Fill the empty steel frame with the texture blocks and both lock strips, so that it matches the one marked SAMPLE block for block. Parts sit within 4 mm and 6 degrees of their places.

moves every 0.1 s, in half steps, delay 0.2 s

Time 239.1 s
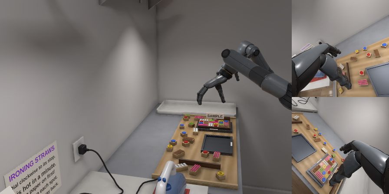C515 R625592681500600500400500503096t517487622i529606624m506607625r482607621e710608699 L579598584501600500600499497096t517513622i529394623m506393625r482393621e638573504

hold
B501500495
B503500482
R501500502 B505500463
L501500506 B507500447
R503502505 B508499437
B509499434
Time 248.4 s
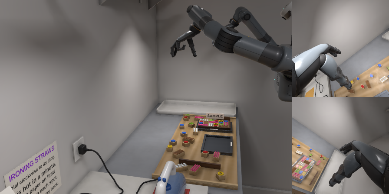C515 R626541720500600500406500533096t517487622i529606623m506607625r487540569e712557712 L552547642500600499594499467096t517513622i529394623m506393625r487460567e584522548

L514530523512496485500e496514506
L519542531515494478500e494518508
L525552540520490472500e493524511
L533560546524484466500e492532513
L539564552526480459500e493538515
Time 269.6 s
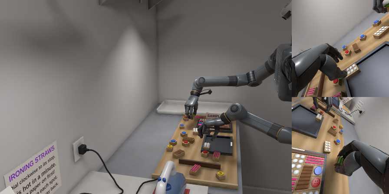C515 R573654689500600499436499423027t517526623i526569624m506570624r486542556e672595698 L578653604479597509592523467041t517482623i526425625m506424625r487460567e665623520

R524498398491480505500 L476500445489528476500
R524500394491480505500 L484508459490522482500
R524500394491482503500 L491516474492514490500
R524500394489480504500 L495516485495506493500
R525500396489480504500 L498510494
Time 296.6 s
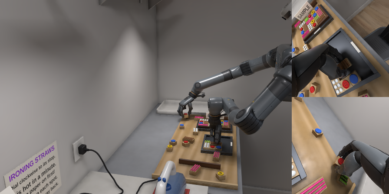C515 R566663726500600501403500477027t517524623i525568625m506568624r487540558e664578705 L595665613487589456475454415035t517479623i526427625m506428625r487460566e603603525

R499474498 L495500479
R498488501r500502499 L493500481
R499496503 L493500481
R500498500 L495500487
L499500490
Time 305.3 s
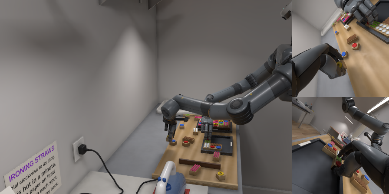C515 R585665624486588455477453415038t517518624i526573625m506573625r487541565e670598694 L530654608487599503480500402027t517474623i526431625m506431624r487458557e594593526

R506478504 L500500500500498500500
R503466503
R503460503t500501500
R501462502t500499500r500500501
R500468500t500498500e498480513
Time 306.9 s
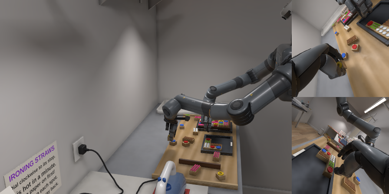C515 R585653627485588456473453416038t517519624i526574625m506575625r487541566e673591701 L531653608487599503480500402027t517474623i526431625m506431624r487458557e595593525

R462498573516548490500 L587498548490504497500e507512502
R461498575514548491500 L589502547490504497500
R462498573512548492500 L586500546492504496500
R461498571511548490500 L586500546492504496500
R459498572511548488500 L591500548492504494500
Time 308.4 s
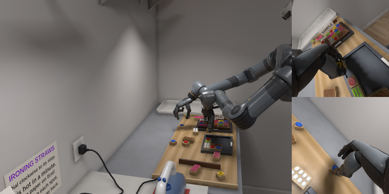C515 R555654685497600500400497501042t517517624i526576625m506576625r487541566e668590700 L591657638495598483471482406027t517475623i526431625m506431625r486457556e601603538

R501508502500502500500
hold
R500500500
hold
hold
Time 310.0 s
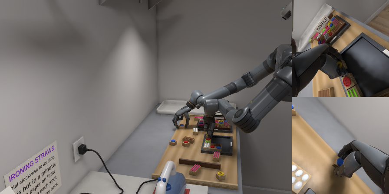C515 R554670688500600501400500505039t517519624i526574625m506575625r487541566e664596695 L590667637485598486472483406027t518475624i526431625m506431625r486457556e605606535

Rt500500499i500498500m500499500 Lt500502500i500498500m500498500
Rt500504499i500497499m500498499 Lt500502500i500497500m500497500
Rt501510498i500496499m500496498r500500497 Lt500502500
Rt501512498i500495499m500495498 Lm500496500
Rr500500497
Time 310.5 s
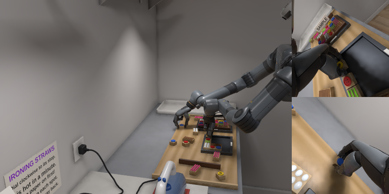C515 R554670688500600501400500506029t517523623i526569625m506569625r487541566e664596694 L590667638484598487472483406032t518477624i526428625m506429625r486457556e605606535

Rt501511498i500494499m500495499r500500497
Rr500500497 L500500500496500499500m500497500
R500494500 L501496504480498498500
R500484500r500500497 L503492509463496498500
R501470502 L505490513455494499500m500499501
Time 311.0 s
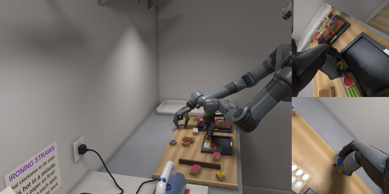C515 R554670688500600501400500506027t517525624i525569625m506568625r487541561e664596694 L590667637484597484472480406035t517478624i526427625m506426624r486457556e604606536

R501460502 L506492511460496499500
R500452500m500494498r500501498 L501496497477498500500
R499450498 L497500484
R499460498 L494502477
R499474496r500501499 L494504477
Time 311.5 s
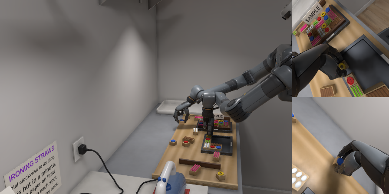C515 R555660688500600501400499506027t517525624i525569625m506568625r487541558e666593697 L590664638486588456475453415036t517479624i526427625m506426625r486457556e601600552

R498486501 L493502481m500501500r500501502
L494500483498500501500r500502506
R501498502 L496500489r500503506
L497500492m500501500r500501506
Li500501500
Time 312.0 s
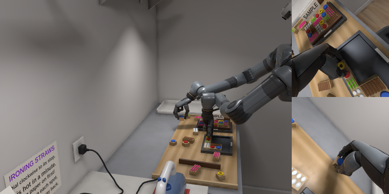C515 R554655688500600501400500506027t517525624i525568625m506568625r486543557e666590699 L589664633486588455475453416036t517479624i526426625m506426625r487459560e600601548

L499500496r500500502
L500498500m500503499
L504496505i500502500
L505488507i500502500
L506478504
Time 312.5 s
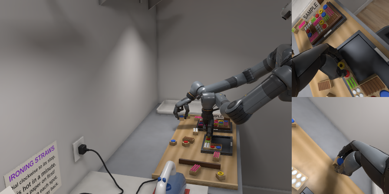C515 R554655688500600501400500506027t517525624i525568625m506568625r486543557e667590699 L589664633486588455475453416036t517479624i526426625m506426625r487459564e600601547

L506466504t499501500m500499500r500500501
L503460503
L501462502i500499500r500500502
L500468500
L500478500
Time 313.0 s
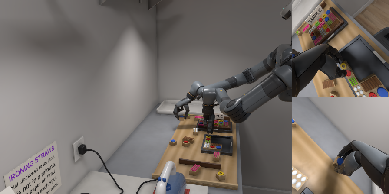C515 R554655688500600501400500506027t517525624i525568625m506568625r486543557e666590699 L590656634486588455475453416035t517479624i526428625m506427624r487460565e599599548

L501488502
L500496500
hold
hold
R511494488501502502500 L499496490504492499500t500503500i500497500m500497500
R522488473 L498492477506482498500
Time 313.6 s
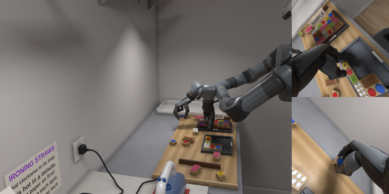C515 R554655688500600501400500506027t517525624i525568625m506568625r486543557e666590699 L590652634486588455475453416036t517479624i526427625m506427624r487460566e598598548

R537490455500504506500 L497492463508472499500t500503500
R551492440501508508500 L497494450512462498500
R565498424501510508500 L495496438516452498500
R570500416500510511500e563534486 L495498432517448500500
R573502411500510513500e563536480 L496500427518446502500
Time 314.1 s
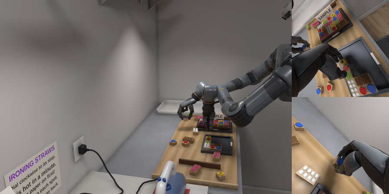C515 R562653679496600501401496509027t517525624i525568625m506568625r486543557e675594700 L589651627496591459492459409042t517482624i526424625m506424624r487460566e600602537

R574504410500510513500 L496500427517444505500
R574504410501510510500 L498500429515444507500
R573504413501510510500 L498500429516446509500
R564510422501508510500 L498500429514446510500
R551518435501506508500 L500500428514446510500
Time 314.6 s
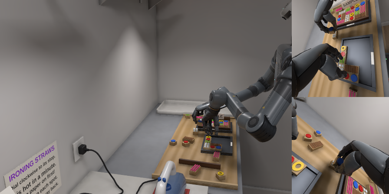C515 R581653656485599503403484519027t517525624i525568625m506568625r486543557e692604693 L589650609510597477541475412042t517483624i526424625m506424624r487460566e614607511

R537522453501504504500e524518472 L500504428513446512500
R524524471501504502500e513510483 L499506430510446516500
R512520487501502502500e509506490 L500510441507452514500
R505514496 L502516451507460513500
L501520461503470509500
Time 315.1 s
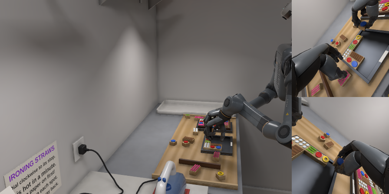C515 R593656641478597505406478525027t517525624i525568625m506568625r486543557e701611684 L588650590507600496581492442042t517483624i526424625m506424624r487460566e636608493

R500502500 L501522472500480506500
L499518485499488504500
L498512494
L500506500
hold
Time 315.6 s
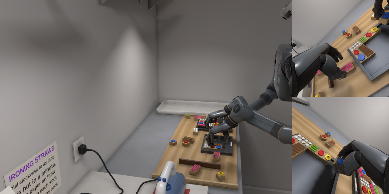C515 R594658640478597505406477525027t517525624i525568625m506568625r486543557e702612683 L588655581500600500593500464042t517483624i526424625m506424624r487460566e649608490

hold
hold
R496508501496498501500 L498512501
R492520503492498503500 L498526501502498499500e498502501
R494528502492498503500 L497538503
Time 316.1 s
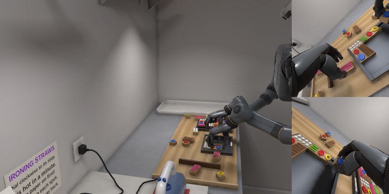C515 R594658640478597504406477525027t517525624i525568625m506568625r486543557e702612683 L588656581499600500594501465042t517483624i526424625m506424624r487460566e649609490

R497530499 L497544503
R499528498 L499540503
R501524497 L500534500
R501514496 L499522498
R497508492 L500512500
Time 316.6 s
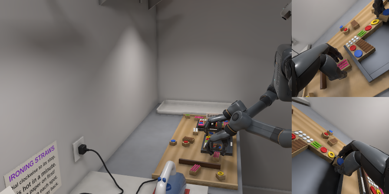C515 R592666640476597500406477524027t517525624i525568625m506568625r486543557e702613682 L587666582500600501594500466042t517483624i526424625m506424624r487460566e650610491

R497502492 L500506500
hold
hold
Rt501508498i500496499m500496499 Lt500496500i500504500m500502500
Rt500503500i500499500m500499500 Lt500490500i499509500m500508500
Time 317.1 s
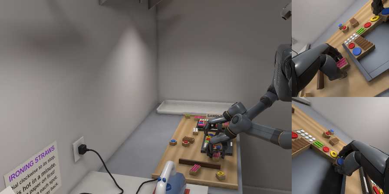C515 R592667639476597500406477524027t516525624i525568625m506568625r486543557e702614681 L587669581500600501594500466042t517483624i526424625m506424624r487460566e650611492

Rt500499500i500501500m500501500 Lt500494500i499506500m500511500
Rt500499500i500501500m500501500 Lt500495500i499506500m500505500
Rt500498500i500502500m500502500 Lt500499500i500502500m500499500
Rt500498500i500503500m500502500 Lt501494499i500503499m500500499r500500499
Rt500495500i501506500m500505500r500499501 Lt501490498i500504499m500503499r500500497
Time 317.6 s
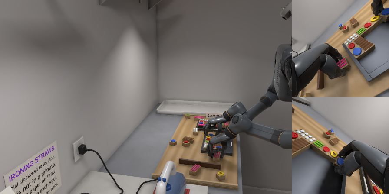C515 R592667639476597500406477524030t516523624i526570625m506570625r486543557e702614681 L587669581500600501594500466029t516477624i525431625m506431625r487460566e650611492

Rt500497500i500504500m500504500r500499505 Lt501489497i500506498m500505498
Lr500500497
R500500500t501500500i500500499r500499505 Lt501490498i499507499m500505499r500500497
Ri500499499m500500499r500499505
Rr500499505 Lr500500497
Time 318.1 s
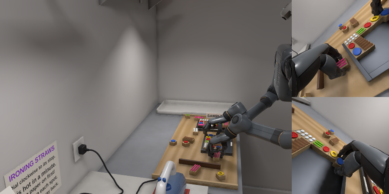C515 R592667639476597500406477524039t516519624i526575625m506574625r487541561e702614681 L587669581500600501594500466027t517475623i525432625m506431624r487459563e650611492

R501500502503502501500
R503498503508506506500 L500494500r500500497
R504496505514508510500 L500484500
R495496504511506507500 L502470499
R486498503 L502458499r500499499
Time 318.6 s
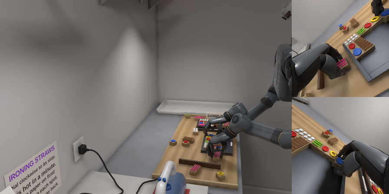C515 R593667640474596505407473526038t517519624i526574624m506574624r487540567e703614680 L587668581500600501594500466027t517475624i525432625m506431625r487459559e650611492

R482500502 L498452501
R480500503e480500503 L498452501e487492492
R486500503 L500462500r500499499
R492500501 L500476500
L500486500
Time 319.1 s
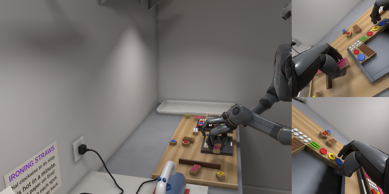C515 R589667640472596509408471527038t517519624i526574624m506574624r487540567e700615678 L587658581500600501594501466027t517475624i525432625m506431625r487459558e649609490

Rt500503499
R503500501
R507496502t500504499
R507488502t500504499
R504478501t500503500
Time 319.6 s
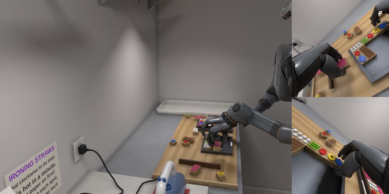C515 R588667641472596509408471527040t517518623i526574624m506574624r487540567e699615678 L587654581500600501594500466027t517475624i525432625m506431625r487458557e648609490

R504464501t500501500
R504452501t500499500
R503456501t500499500
R500468500
R499478498
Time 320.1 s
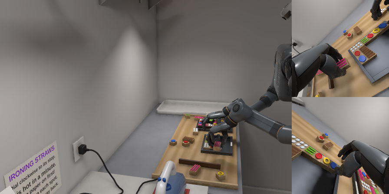C515 R590658641472596509408471527037t517521623i526574624m506574624r487540567e701614680 L587654581500600501594500466027t517475624i525432625m506431625r487458557e648609490

R500488500
Re496496506
hold
hold
hold
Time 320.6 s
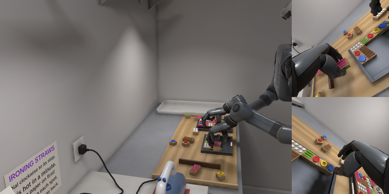C515 R590654641472596509408471527037t517520623i526574624m506574624r487540567e701614681 L587654581500600501594500466027t517475624i525432625m506431625r486458557e648609490

R488494496501492497500t500497500i500503500m500502500
R474486492501484496500 L501498502
R458486489502474493500 L504492511503498501500
R444490486503464490500 L507488525503498503500
R429494480502456489500 L514490546502498506500
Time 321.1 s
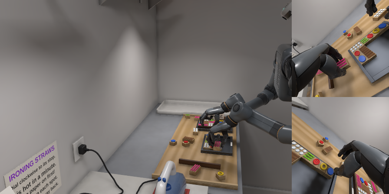C515 R587652640473596508406472521041t517518623i526576624m506576624r487540567e697613683 L587654581500600501594500466027t517475624i525432625m506431625r487458557e648609490

R422496477504450488500 L520494563503498509500
R418496478506448487500e392446531 L525498578504496511500
R418496478506448487500e388436525 L529500587505496513500
R417496476507448489500e388434512 L528500592507496513500
R417498474509448490500e387430497 L529502589507496513500
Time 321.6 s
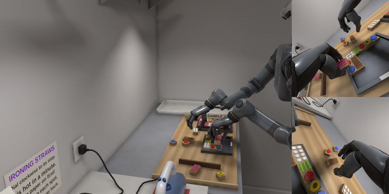C515 R566651634483598503404484475042t517517623i526577624m506576624r487540567e674604691 L592652598492600504595509469027t517475624i525432625m506431625r486458557e649616501

R417498474509448490500 L525508578506496511500
R419500475510450492500 L520514563505498509500
R428504477509456495500 L515520542503500508500e496506531
R440510479509462497500 L511522524501500504500e495502517
R456514484508472497500 L504518511503500501500e498502507
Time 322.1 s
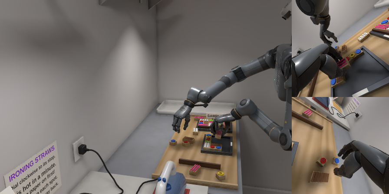C515 R545652627490599506426496433042t517517623i526577624m506576624r487540567e643585688 L598654619481598508594520473027t517475624i525432625m506431625r487458557e649623519

R473516488504482499500 L501510504
R486516496502490499500
R496510499
R500506500 L500500500
hold
